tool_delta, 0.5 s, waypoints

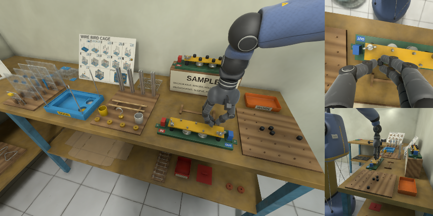R 223 461 434, 0 100 0, -98 0 19, 5, tips 0 -15 177, 15 14 178, -15 11 178. Camera 545, 0 67 74, 100 0 0

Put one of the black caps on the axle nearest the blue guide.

R500499505499500500495t500506498i500494498m500497499
